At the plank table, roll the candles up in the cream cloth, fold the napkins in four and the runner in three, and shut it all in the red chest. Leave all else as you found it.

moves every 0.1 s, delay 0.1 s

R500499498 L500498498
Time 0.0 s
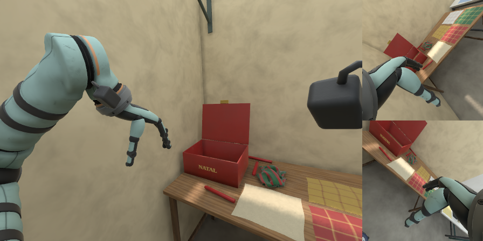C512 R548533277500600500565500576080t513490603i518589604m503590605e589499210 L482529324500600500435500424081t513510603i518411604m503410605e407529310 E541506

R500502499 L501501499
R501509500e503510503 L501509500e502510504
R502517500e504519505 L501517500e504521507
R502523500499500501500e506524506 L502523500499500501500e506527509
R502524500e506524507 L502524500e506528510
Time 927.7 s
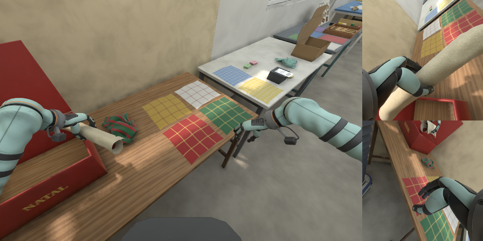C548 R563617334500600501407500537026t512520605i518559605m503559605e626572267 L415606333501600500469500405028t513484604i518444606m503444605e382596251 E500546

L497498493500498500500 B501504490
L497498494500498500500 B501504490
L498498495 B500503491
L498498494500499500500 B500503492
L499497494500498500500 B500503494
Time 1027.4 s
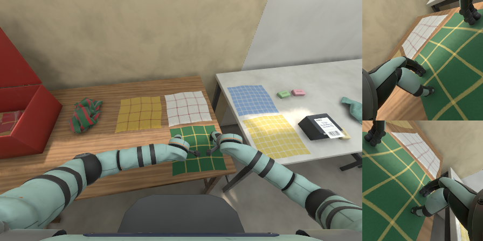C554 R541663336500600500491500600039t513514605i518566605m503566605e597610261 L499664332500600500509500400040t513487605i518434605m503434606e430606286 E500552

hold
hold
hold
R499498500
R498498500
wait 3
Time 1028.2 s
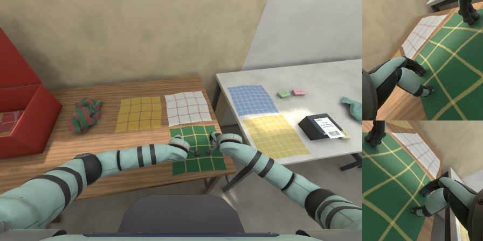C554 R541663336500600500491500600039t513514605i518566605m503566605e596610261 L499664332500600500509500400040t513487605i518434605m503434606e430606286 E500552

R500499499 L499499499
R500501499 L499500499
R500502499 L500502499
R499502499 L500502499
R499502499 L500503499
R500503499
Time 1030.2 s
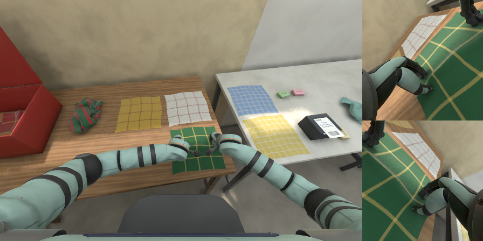C554 R541664336500600500491500600024t512519605i517557606m504555605e596611262 L499664332500600500509500400024t512481605i518444606m503445605e431606286 E500552

Rt500506500i500494500m500495500 L499502500t501494500i500506500m500505500
Rt500506500i500494500m500495500 Lt500493500i500506500m500505500
Rt500506500i500493500m500495500 L499503500t500493500i500506500m500505500
Rt500506500i500493500m500495500 Lt500493500i500507500m500505500
Rt500506499i500492499m499495500 Lt500492499i500507499m500505500
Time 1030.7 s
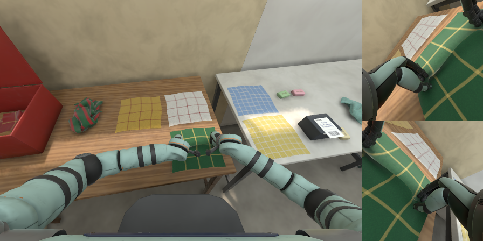C554 R541664336499600500491499600010t513525605i517549606m504547605e596611262 L499664332500600500509500400011t512476605i518452606m503453605e431606286 E500552

Rt500506500i500492499m499495500 L499503499t500491499i500508499m500505500
Rt500506500i500492498m500495500 Lt500492499i500507498m500505500
R501503499t500505500m500495500 L499502500t500498500m500506500
Rt500503499i500499499m500498499 Lt501492498m500502499
Rt501514495i499491496m500495497 L499503500t502481493i498510496m501505497
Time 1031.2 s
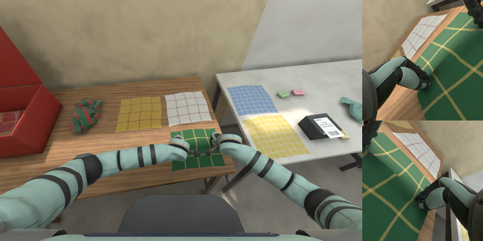C554 R541664336499600500491500600000t513530605i518542605m503542606e596611262 L499664332500600500509500400000t513471606i518458605m503459606e431606286 E500552

R500503499t502524490i498485493m501492495 Lt503472487i498516492m501508494
Rt503530486i497481491m501489495 Lt504470486i498518491m501510495
R501502500i497481490
L499503501
R500503500i498488493
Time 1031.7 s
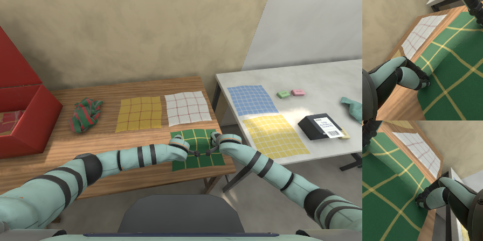C554 R541664336500600500491500600000t513534604i517535603m506541605e596611262 L499664333500600500509500400000t513469605i517459605m502459605e431606287 E500552

L498504500i498518491
Lt503470486
hold
Rm498490494 Lm502509495
L499503500
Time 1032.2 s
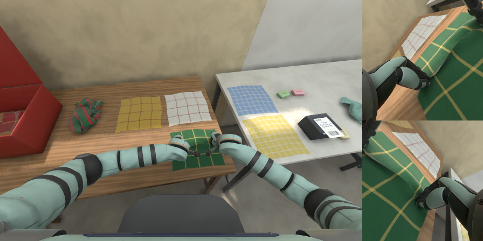C554 R541664337500600500491500600000t513533604i518536603m506540606e596611262 L499664333500600500509500400000t513469605i518461604m502460605e431606287 E500552

hold
hold
R501502500i498486492
hold
R501503500
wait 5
Lm501510494
hold
hold
R501500500 L499500500
R501497500 L499497500
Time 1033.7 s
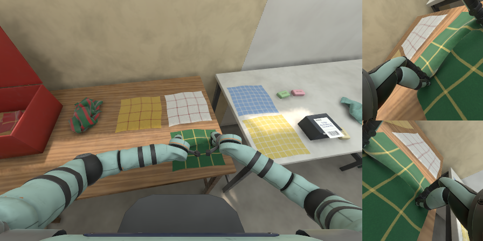C554 R541664336500600500491500600000t512533604i517536603m505540605e596611261 L499664332500600500509500400000t514469605i518461604m503459605e431606286 E500552

R501494500 L499495500
R500492499 L499492499
R499491498 L499491498
R499492498 L500492498
R499492499 L500492499
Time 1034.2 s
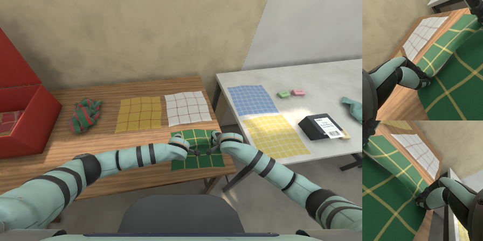C554 R541661336500600500491500600000t512533604i517536603m505540605e597610261 L499661332500600500509500400000t514469605i518461604m503459606e430606286 E500552

R500492500 L500493499
hold
L499498499
L499498499
hold
hold
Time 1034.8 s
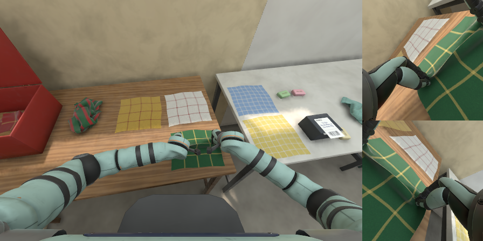C554 R541659336500600500491500600000t512533604i517536603m505540605e597610261 L499659332500600500509500400000t514469605i518461604m503459606e429606285 E500552

R499493497 L499493497
R498487495 L498487495
R498483493 L498484493
R498481491 L497481491500499499500e495500499
R497480491500500499500 L497480491
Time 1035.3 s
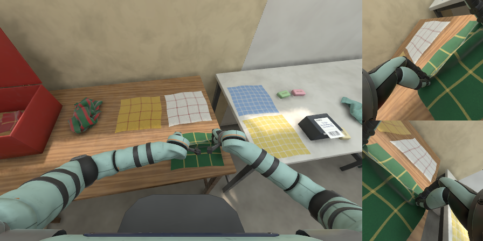C554 R540653333500600500491500600000t512533604i517536603m505540605e598610260 L498652329501600500510500400000t514469605i518461604m503459606e427606284 E500552

R497481490 L497481490
R496481490500499500500 L496481489
R496481489 L496482488500499501500
R496482488e502499500 L496482487
R496482488 L496482487
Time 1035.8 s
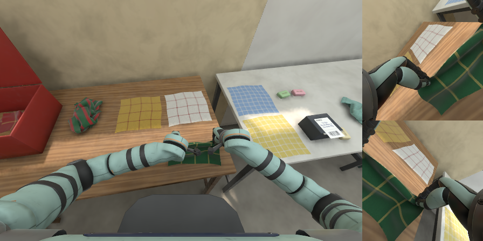C554 R538642328500600500490500599000t512533604i517536603m505540605e599610258 L496642323500600500511500401000t514469605i518461604m503459606e426609281 E500552

R496482489500499500500 L496483487500499500500e500504493
R496483489 L496483488
R496486491 L497486490
R497490493 L497491493
L498495496
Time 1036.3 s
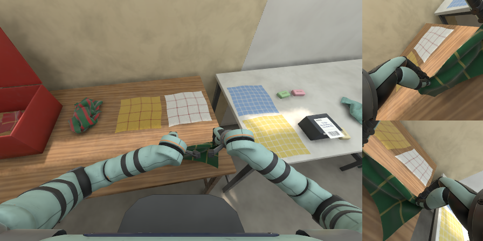C554 R537635323500600500489500599000t512533604i517536603m505540605e598610258 L494635318501600500512500401000t514469605i518461604m503459606e426611277 E500552

hold
R500499499500499499500
hold
R499498499500500500500
hold
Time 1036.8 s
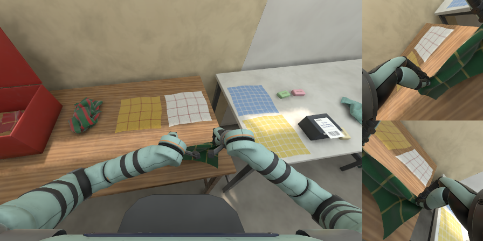C554 R536635322500600500488500599000t512533604i517536603m505540605e598610258 L494635318500600500512500401000t514469605i518461604m503459606e426612277 E500552

R499499502 L500499501
R499500507498500500500 L499501506498500500500
R498502512497500500500 L498502512497500500500
R497503516497500500500 L498503516497500499500
R498504518497500500500 L497505517497500499500e497491513
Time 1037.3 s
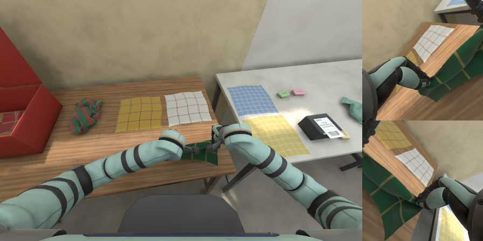C554 R536636328500600496488504599000t512533604i517536603m505540605e596610263 L494636323501600496512496401000t514469605i518461604m503459606e426610280 E500552

R498504517496500500500 L497505517496500500500e497490513
R497505517496500499500 L497505517496500500500e499491512
R497505517496500499500 L497505517496500499500e499492511
R497506516496500500500 L497506516495500499500e500492510
R497507516496500500500 L497507516496500499500
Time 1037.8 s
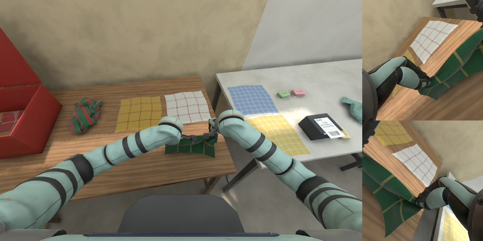C554 R535640337501599488488512599000t512533604i517536603m505541605e592608271 L492640332501599488512488401000t514469605i518461605m503459606e426605286 E500552

R498508516496500499500 L498508516496500499500
R498509515496500499500 L498510515496500499500
R498510514496500500500 L498510514496500499500
R498511514496500500500 L497511513495500499500
R498512513496500499500 L498511513495500499500
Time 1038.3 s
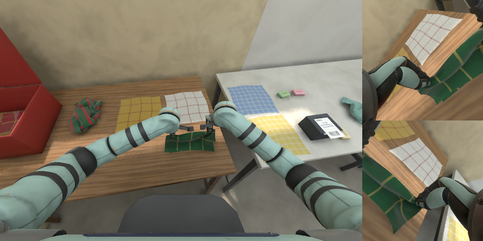C554 R534646346502598479488521597000t512534604i517536603m505541606e586606279 L491647341502598478511478403000t514469605i518460605m503459606e428602290 E500552

R498512512496500499500 L498512513496500499500
R498512512496500499500 L497512513497500499500
R498512512496500500500 L498512512497500499500
R499513511497501500500 L498513511496500499500
R498513511497500499500 L498514511496500500500
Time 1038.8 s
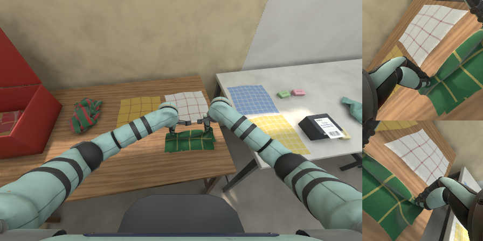C554 R533654353503595470489530595000t512534604i517536603m505541606e580603285 L491655348503595470511470405000t514468605i518460605m503459606e432599293 E500552

R498514511497500499500 L498514510497500500500
R498514510497500500500 L499514510498499499500
R499511509 L499511509498499499500
R499508507500500500500 L499508506
R500504504 L498504504
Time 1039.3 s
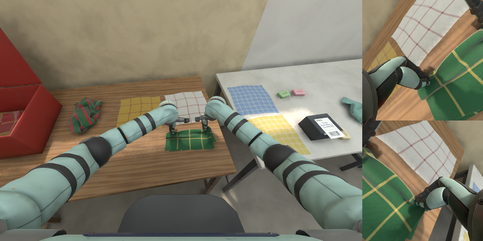C554 R532662359504594466489535593000t512534604i517536603m505541606e573601290 L490662353504594465512465407000t514468605i518460605m503459606e438597295 E500552

L499500501
hold
hold
hold
R500492496502500500500 L500492496502500500500
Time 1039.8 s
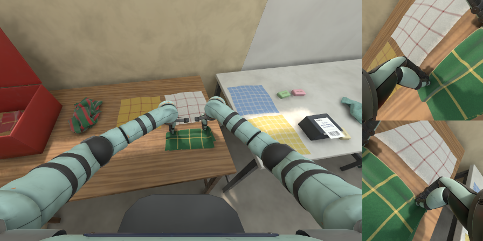C554 R532663359504594466489534593000t512534604i517536603m505541606e572600290 L490663354504594466512465407000t514468605i518460605m503459606e438597295 E500552

R500485492504500500500 L500485492504501501500
R501479489505500500500 L500479489506501501500
R502475488506500501500 L501476487507500501500e485501497
R502475487507500501500 L501475487506500501500
R502476486506500501500 L501476486506500501500
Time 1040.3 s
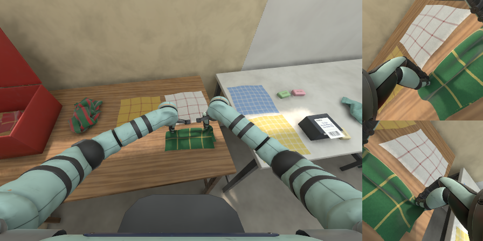C554 R533652354503597477489524597000t512534604i517536603m505541606e581604284 L490652349503597477511476403000t514468605i518460605m503459606e430599293 E500552

R502477484505500501500 L502477485506500501500
R502478483505500500500 L502478483505500501500
R501479482505500500500 L502479481504500501500
R502480480505500501500e514502489 L502480481505500501500
R502481479505499501500 L502481480505500501500
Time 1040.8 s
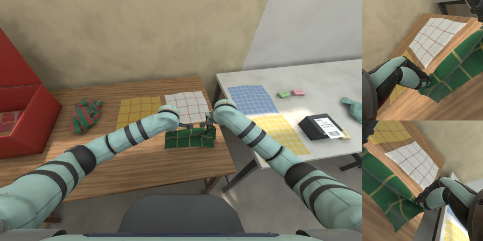C554 R534640345501599487489513599000t512534604i517536603m505541606e589606276 L491640340501599488512487401000t514468605i518461605m503459606e426602289 E500552

R502482480504500500500 L502482479504500501500
R502483479504500500500 L502483478504500501500e499505493
R502484478504500500500 L502484478505500501500e500506493
R502486477504500500500 L503486477504500501500e503509490
R503488475503500500500 L503488475503500500500e505511488
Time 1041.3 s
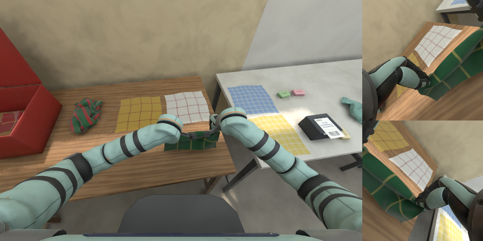C554 R535632334501600496488504599000t512534604i517536603m505541606e594608269 L493632329500600497512497401000t514468605i518461604m503459606e426606284 E500552

R503490474502500500500 L504490474502500500500e506512486
R503492475502500500500 L503492475502500501500e508512486
R502494481 L502493480
R501495487501500500500 L501495487501500500500
R500497493 L501497494
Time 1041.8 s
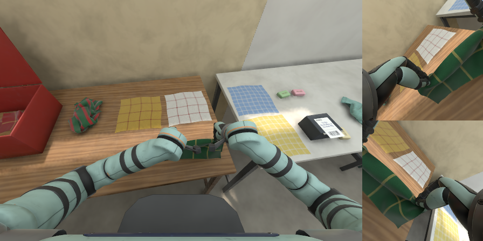C554 R536628323500600500488500599000t512534604i517536603m505541606e598609261 L494628318500600500512500401000t514469605i518461604m503459606e429612278 E500552

L500499498
L499499499500500501500
L499499499
hold
hold
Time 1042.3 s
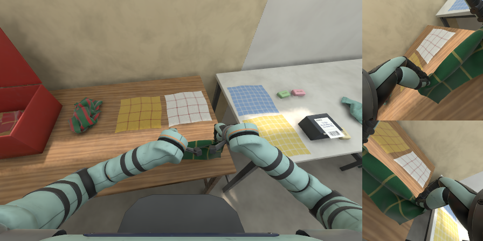C554 R537628322500600500489500599000t512534604i517536603m505541606e598609261 L494628317500600500512500401000t514469605i518461604m503459606e430612277 E500552

hold
hold
hold
hold
hold
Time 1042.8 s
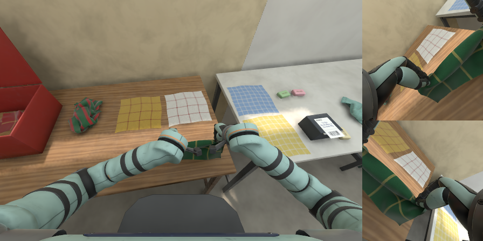C554 R537628323500600500488500599000t512534604i517536603m505541606e598609261 L494628317500600500512500401000t514469605i518461604m503459606e430612277 E500552

hold
hold
hold
R500503499 L499503499
R500508499500499500500 L499508499
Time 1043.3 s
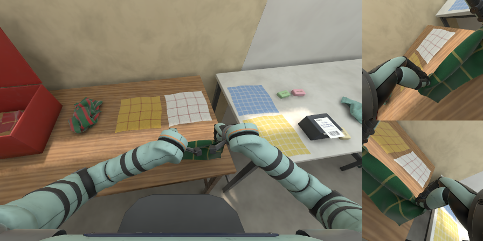C554 R537629323500600500488500599000t512533604i517536603m505541606e598610261 L494629317499600500512500401000t514469605i518461604m503459606e429612277 E500552

R500511501 L499511501500500499500
R500512504499500500500 L499512504499500499500
R499511508498500500500 L498511508498500500500
R498510511498500500500 L497509510498500499500e493491510
R498508512498500500500 L497508512498500499500
